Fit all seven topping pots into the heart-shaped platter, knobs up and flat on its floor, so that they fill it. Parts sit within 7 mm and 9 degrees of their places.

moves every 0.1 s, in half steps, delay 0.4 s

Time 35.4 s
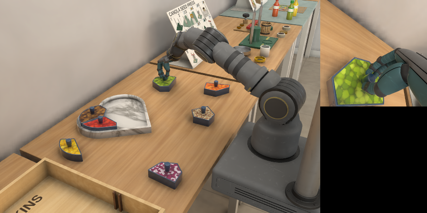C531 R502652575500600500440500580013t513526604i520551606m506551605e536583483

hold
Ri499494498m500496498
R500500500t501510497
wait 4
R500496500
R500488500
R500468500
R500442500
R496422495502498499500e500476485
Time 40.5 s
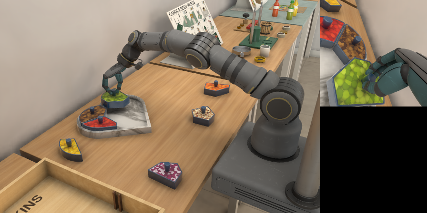C531 R453643525499600499401499484011t513527604i520551605m506551605e529584474

R500512500
R498514501
R496514502
R497514503
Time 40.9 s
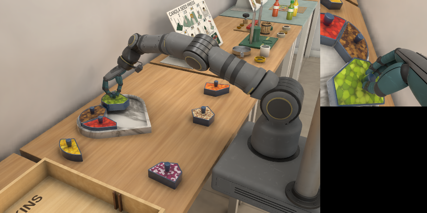C531 R453646525499600499401499485011t513527604i520551605m506551605e529585474

R499512503
R501510502
hold
hold
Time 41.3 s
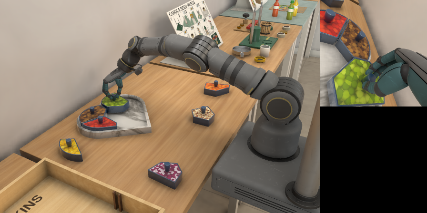C531 R452648525499600499401499484011t513527604i520551605m506551605e528587475

hold
R500500500t501506498i499496499m500498499
R500496500t500501500i500499500m500499500
R500490500t500499500i500501500m500501500
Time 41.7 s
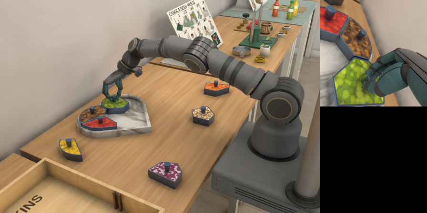C531 R452650525499600499401499485012t513527604i520551605m506551605e528587475

R500482500t500499500i500502500m500502500
R500466500t500498500i500502500m500502500
R502450499t500498500i500503500m500503500
R507440491500494500500t500494500i500507500m500506500
R513438475500486500500
R524446450500470500500m500504500
R538460421500454500500
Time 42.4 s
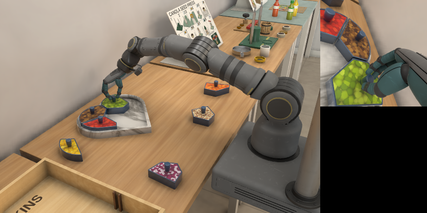C531 R452647525499600499401499485016t512525604i520553606m506553605e529586475

R551476391500438500500e517432449
R560488367499426498500e520430441
R567496353499418498500e522434440
R571498347499414498500e527438441
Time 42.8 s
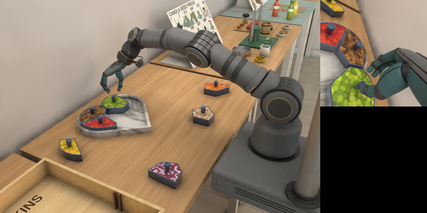C531 R454638521499600500403499476028t512519604i520559606m506559605e531579471

R573498346499412498500e528444444
R573498346499412498500e531448445
R573500346499412498500e532454447
R573500346499412498500e532458447
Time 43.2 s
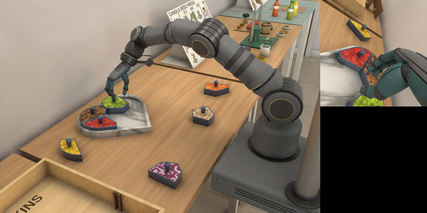C531 R463636501499600500419499441028t512519604i520560606m506559605e534568462

R573500346499412498500e532462447
R573500346499412498500
R571502347499412498500
R572502349500412500500
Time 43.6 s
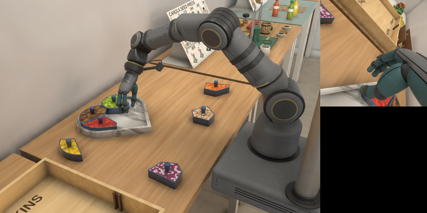C531 R474636477500600500454500411028t512519604i520560606m506559605e539560453

R566502360500418500500
R560500376500428500500
R545500407499444498500
R533500436499462498500
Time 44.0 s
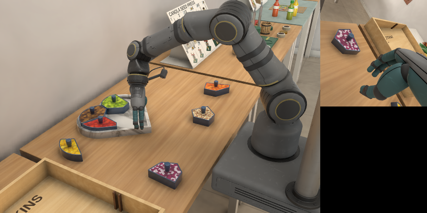C531 R485636453500600500499500400028t512519604i520560606m506559605e545554446

R519500463499478498500
hold
hold
hold
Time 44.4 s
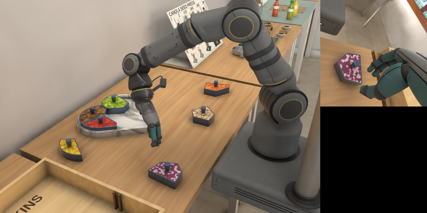C531 R493636435500600501535501406028t512519604i520560606m506559605e548552441

hold
R506508499
R512518497
R526530489
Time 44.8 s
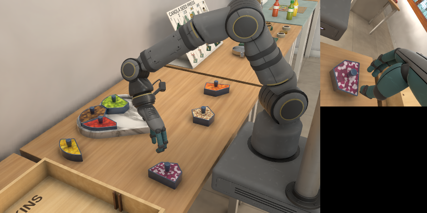C531 R495636431500600500541500409028t512519604i520560606m506559605e548552441

R534538483t500501500i500499500m500499500
R536546482
R529552487t500503500i500496500m500498500
R518554492i500498500m500499500
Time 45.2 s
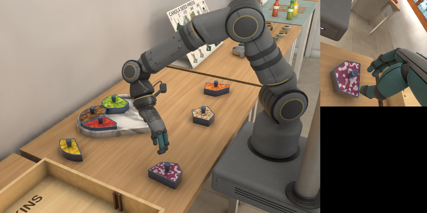C531 R496638431500600500542500409028t512519604i520560606m506559605e548552440

R510550498t501507499i499496499m499497499e479514492
R504540500t500504500i500495500m500496500
R501530502t500504500i500495500
Ri500496500m500496500
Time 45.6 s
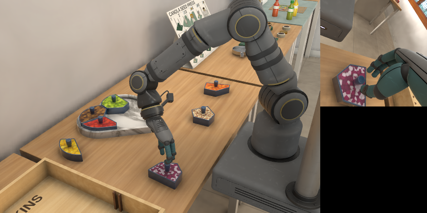C531 R501645428500600500541500409025t513521604i520557606m506558605e549551440

Rt500503500i500494500m500496500
Rt500499500i500499500m500496500
Rt500501499i500499499m500501500
Rt500506498i499498498m500500499
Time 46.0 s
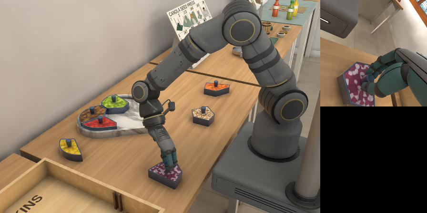C531 R502652428500600500542500409015t513526604i520552605m506554605e546554439

R501500502t501510498i499496499m500498499
Rt501509498i499496499m500497499
Rm499496499
Rt501508498i499495499
R501490502
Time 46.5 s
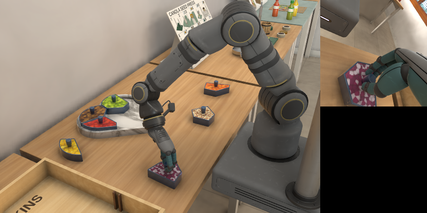C531 R502652428500600500541500409012t513527604i520551605m506553605e545554439

R501478502t501509497i499494498m500496498
R501452502t501510497m500495498
R499428503
R499410507500508500500
R496404515500518500500
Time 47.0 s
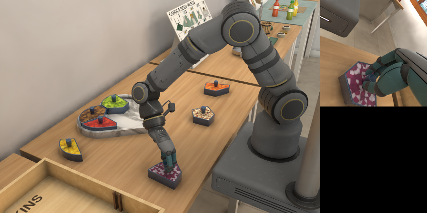C531 R502652428500600500541500409012t513527604i520550606m505552605e546554439

R492402527500536500500
R488404542498554501500
R481420558498574501500
R478440570498588501500
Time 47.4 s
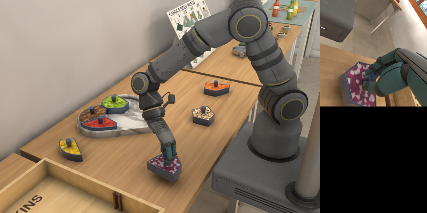C531 R502643428500600500541500409011t513528604i520550605m505552605e551551440

R474464576498598501500
R473482579498602501500
R474492581500604500500
R474496581500606500500
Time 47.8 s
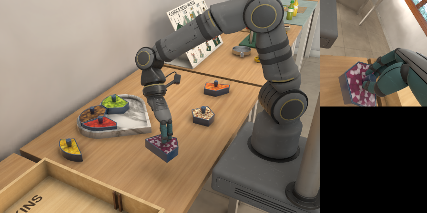C531 R500629433500600500517500402011t513528604i520550605m505552605e560546443

R474498581500606500500
R474498581498606501500
R475498583498604501500
R474498581501604502500
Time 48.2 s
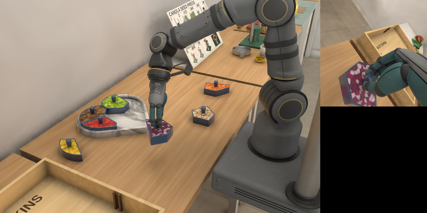C531 R496625445500600500465500406011t513528604i520550605m505552605e568544445

R474498581501604502500
R473498579501604502500
R473498579501604502500
R471496580501604502500
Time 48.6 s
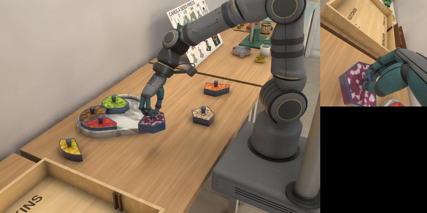C531 R492624457500600500420500440011t513528604i520550605m505552605e575543446

R472496577502602504500
R472496575502600504500
R471496574502598504500
R470496576503600503500
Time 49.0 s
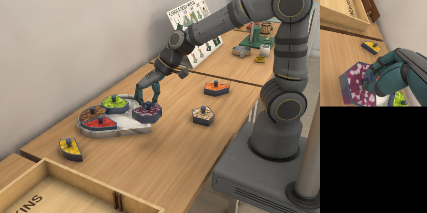C531 R488625471500600500400500499011t513528604i520550605m505552605e577543446

R469496581503604501500
R468496583504606500500e415520495
R471496584504608500500
R471498584506606499500
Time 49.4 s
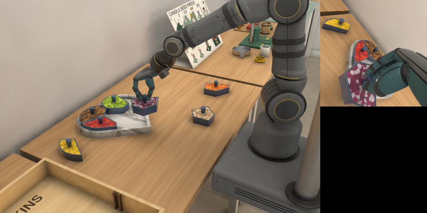C531 R484625481500600499411500545011t513528604i520550605m505552605e574543446

R473504584506606499500
R472514582504604500500
R475532574504598498500
R478552566502588499500
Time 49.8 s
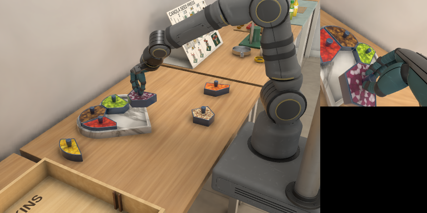C531 R480625493500600499448500585011t513528604i520550605m505552605e562546446

R483568551502570499500
R488576538502550499500
R494566522501530502500
R498550512t500510497
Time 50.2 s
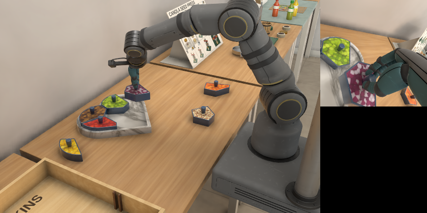C531 R475627508501600501507499600011t513528604i520550605m505552605e540558447

R500528504
hold
R501504502
hold
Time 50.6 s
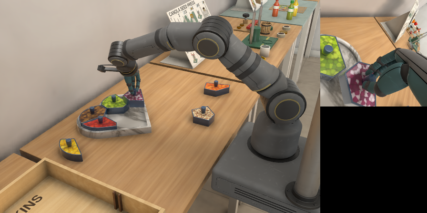C531 R473637513501600502533498594011t513528604i520550605m505552605e532567450

hold
hold
hold
R503500501499498498500
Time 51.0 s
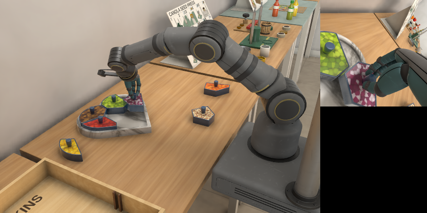C531 R473641513500600502535498594011t512528604i520550605m505552605e530568450

R504504498499496498500
R504510498
R502512499
R501514502498498501500
R501514502
R501514502
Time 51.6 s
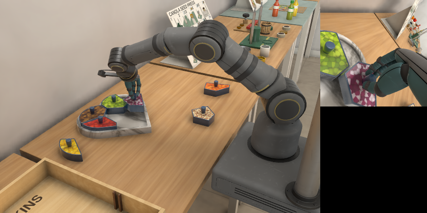C531 R473641513501600502534498594011t512528604i520550605m505552605e530568450

R503514501
R503514501
R503514501
R501514502
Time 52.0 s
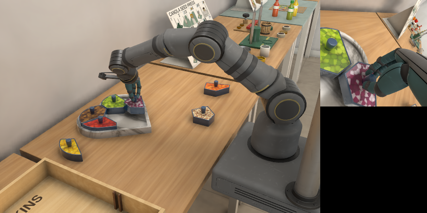C531 R473644513501600501533499594011t512528604i520550605m505552605e530569450

R502514504
R503514503
R503514503
R503514503
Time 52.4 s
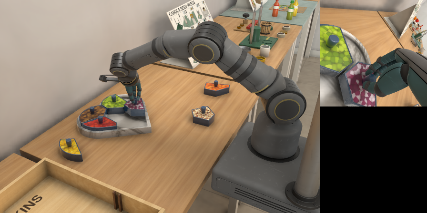C531 R473646513501600501533499594011t512528604i520550605m505552605e529569450

hold
R501506502
hold
hold
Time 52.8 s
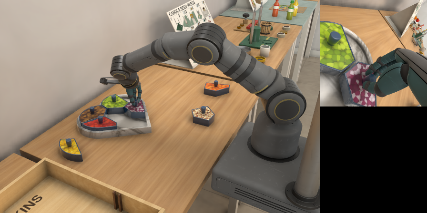C531 R473648513501600501533499594011t512528604i520550605m505552605e529570451

Rm500495498
R501500502t500504499i500498499m500497499
R501498502t500499500i500501500m500501500
R501492502
R500482500t500499500i500502500m500502500
R500466500t500498500i500502500m500502500
R503450501t500497500i500503500m500503500
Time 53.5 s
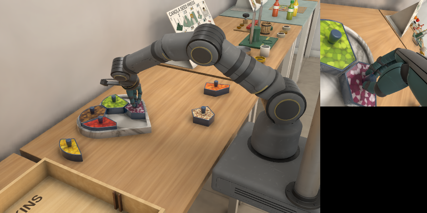C531 R473650514501600501533499594012t512527604i520550605m505552605e528571451

R511440506500504500500t500494500i500507500m500506500
R525438513500510500500m500504500
R550448526500522500500i500505500m500503500
R577462541500532500500t501498500
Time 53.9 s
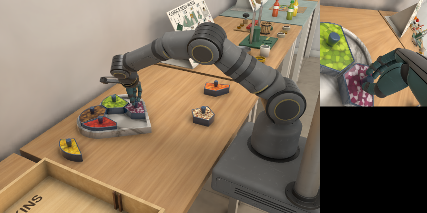C531 R473647514501600501533499594016t512525604i520552605m505554605e529570451

R604476555500544500500
R625488564500552500500
R639496569500556500500
R645498573500558500500
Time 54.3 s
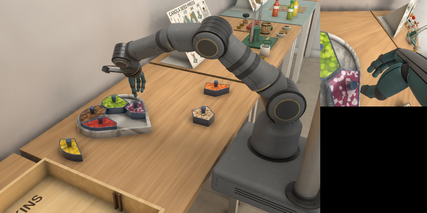C531 R479637517501600501541499591027t512520604i520559605m505559605e533565451

R645500575500560500500
R645498573498560501500
R646500572498560501500
R646500572500560500500
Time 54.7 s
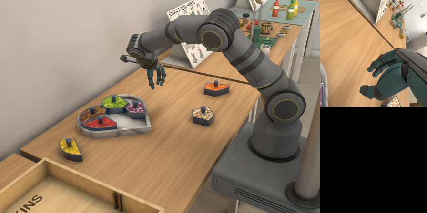C531 R497636525500600501562499578028t513519604i520560605m505560605e536562453

R647500574500560500500
R643502573500560500500
R631502567500556500500
R617502559500548500500
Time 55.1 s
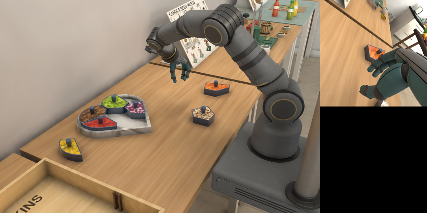C531 R519636537500600500584500555028t513519604i520560605m505560605e540561459

R591500544500536500500
R564500531500526500500
R537500519
hold
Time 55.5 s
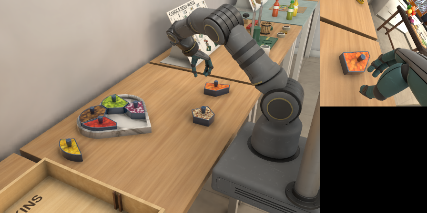C531 R541636548500600500597500526028t513519604i520560605m505560605e542563468

R506500504
R503500501
hold
hold
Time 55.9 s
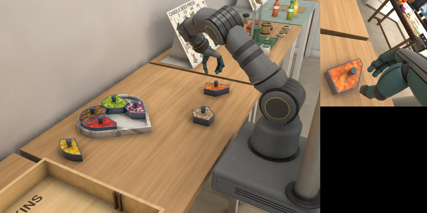C531 R551636553500600500599500512028t513519604i520560605m505560605e543565474

R504508505
R508518509
R519530520
R528538529
R528546529t500505500i500498500m500499500
R524552525t500502500
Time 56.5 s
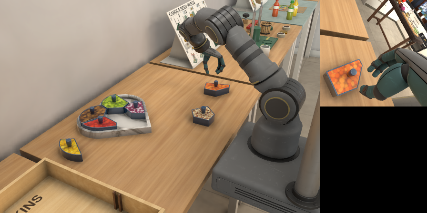C531 R551636553500600500599500512028t513519604i520560605m505560605e543566475

R514554513i500499500
R508552508t500505499i500498500m500497500
R503542503t500504500i500496500m500496500
R501530502i500496500m501496500
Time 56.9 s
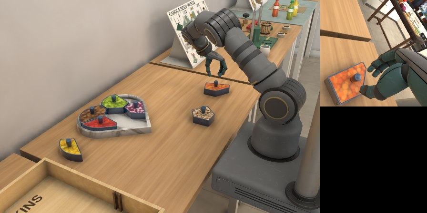C531 R555642557500600500599500512027t513520604i520559605m505559605e543569478

R500518500t500502500i500496500m501496500
R500508500t500503500i500496500m500496500
Ri500496500m500496500
Rt500499500i500495500m499500500
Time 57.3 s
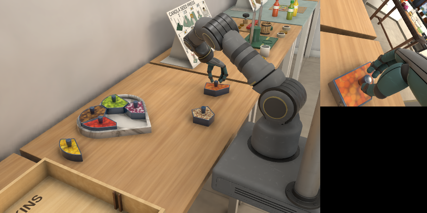C531 R556650558500600500599500512020t513525604i520556605m505557605e542573481

Rt500502499i500499499m500499499
Rt500507498i499498499m500498499
Rm500497499
Rt500505499m500498500
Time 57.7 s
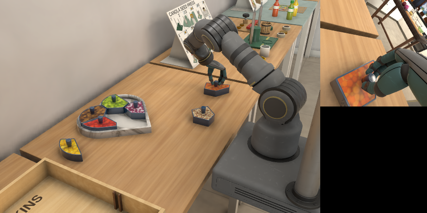C531 R556652558500600500599500512014t513526604i520552605m505552605e542574482

Rt501505499m500497499
Rt501506499i500497499
R500494500i500496499m500496499
R500486500t500507498
R500468500i499496499
R500444500t500508498i499496499m500495498
R497424499500496500500t501508498i499495499
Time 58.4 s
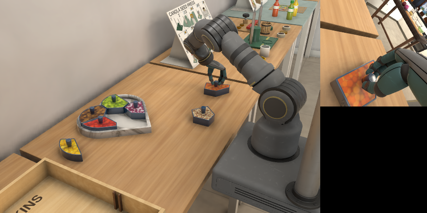C531 R556652558500600500599500512012t513527604i520552605m505552605e542574482

R491410493500490500500t501509498
R479416483500474500500t501510497m499494498
R463434470500456500500i499495498
R449456459500436500500
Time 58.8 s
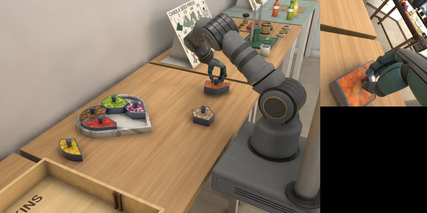C531 R556648558500600500599500512012t513527604i520551605m506552605e543572481

R434476448501420497500t501510497
R424488441499408498500
R418496435500400500500
R417498433500398500500
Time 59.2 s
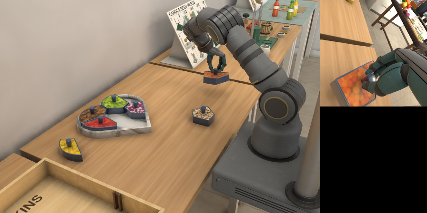C531 R553635556500600500596500526011t513528604i520551605m505551605e546562472

R417500433500396500500
R417500433500398500500
R417500433500398500500
R417500433500398500500
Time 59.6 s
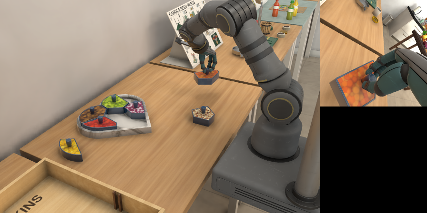C531 R543633548500600500578499563011t513528604i520551605m505551605e550555462

R417498433500396500500
R417498433500396500500
R417498433499396503500
R419498435499400503500
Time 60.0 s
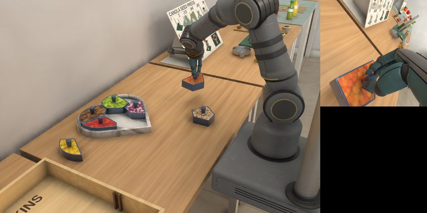C531 R529633537500600501526499596011t513528604i520551605m505551605e562547452

R422498440499404503500
R425498443501408502500
R427496447501410502500e507502521
R427496447501410502500e504504529
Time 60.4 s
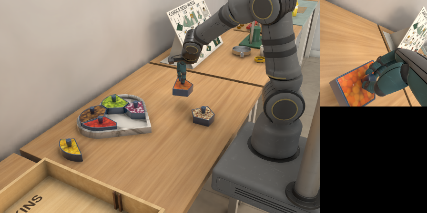C531 R517633527500600501477499597011t513528604i520551605m505551605e568545451

R424496446501408502500e496506537
R418494442500402504500e486510543
R414494437498398505500
R413494435496396506500
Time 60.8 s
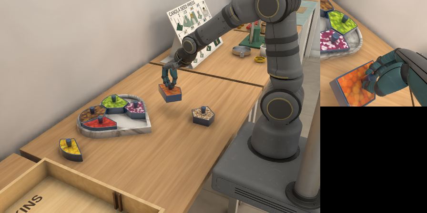C531 R504634517500600501428500570011t513528604i520551605m505551605e571545453

R413496435496396506500
R414498437497398503500
R422502440497404503500
R431510447499414503500
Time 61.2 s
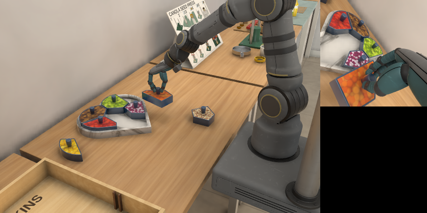C531 R492633507500600502403500525011t513528604i520551605m505551605e568546460

R448524459498434501500
R463538470498454501500
R478540484498474501500
R490534491
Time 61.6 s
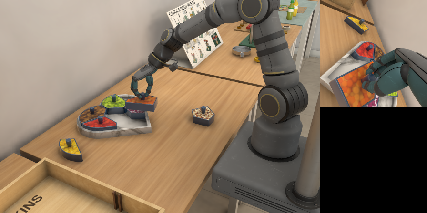C531 R481633499499600500403499478011t513528604i520551605m505551605e562550467

hold
hold
hold
hold
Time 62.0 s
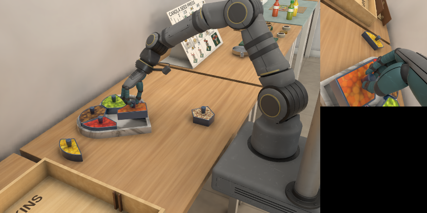C531 R474638493499600499414498449011t513528604i520551605m505551605e556557474

hold
R501500502502498499500
R501504502504498498500
R499508503506498498500
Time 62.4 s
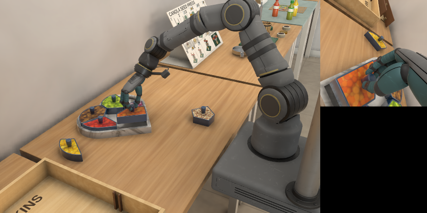C531 R473641493498600499415498448011t513528604i520551605m505551605e555558475

R499512503
R501514502
R501514502
R501514502
